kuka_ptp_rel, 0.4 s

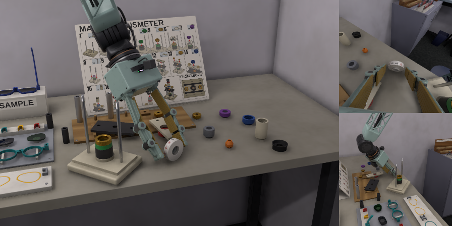R joints -31 60 86 -39 62 -34, 796 239 34, 3 -63 -77, -100 -5 0, 74. Torso joints 203. Base. Camera 194 -435 547, 61 67 -42, 74 -67 -1

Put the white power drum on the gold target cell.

PTP_REL {A1 8.28, A2 -7.62, A3 9.11, A4 18.23, A5 -20.95, A6 -19.30}
